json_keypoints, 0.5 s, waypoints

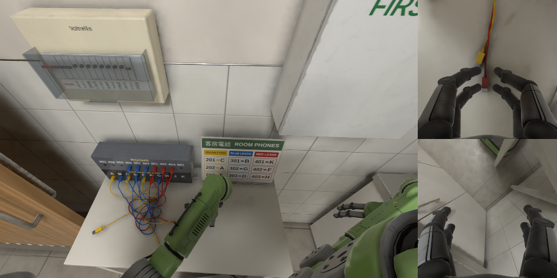R 242 -562 980, 0 0 -100, 77 64 0, 126, tips 18 -74 147, 18 74 147, -18 74 147, -18 -74 147. L 366 -15 886, -1 20 -98, 100 4 0, 21, tips 18 18 146, 18 -19 147, -18 -19 147, -18 18 147. Base. Camera 110 -11 1661, 66 -7 -75, -11 -99 0
{"right": {"points": [241.9, -562.3, 1100.2, 186.1, -608.9, 979.9, 298.3, -515.3, 980.4], "thumb": [18.4, -73.8, 146.7], "index": [18.4, 73.7, 146.7], "middle": [-18.4, 73.7, 146.7], "ring": [-18.4, -73.7, 146.7]}, "left": {"points": [366.9, -39.0, 1004.0, 386.2, -14.6, 886.3, 345.4, -16.4, 886.3], "thumb": [18.4, 18.3, 146.5], "index": [18.4, -18.6, 146.6], "middle": [-18.4, -18.6, 146.5], "ring": [-18.4, 18.1, 146.7]}, "base": [0.0, 0.0, 0.000]}

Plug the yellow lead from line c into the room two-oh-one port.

{"left": {"points": [367.0, -58.2, 978.6, 386.1, -18.4, 865.1, 344.8, -20.2, 865.1], "thumb": [18.4, 18.3, 146.4], "index": [18.4, -19.2, 146.1], "middle": [-18.4, -19.1, 146.7], "ring": [-18.4, 18.0, 146.8]}}
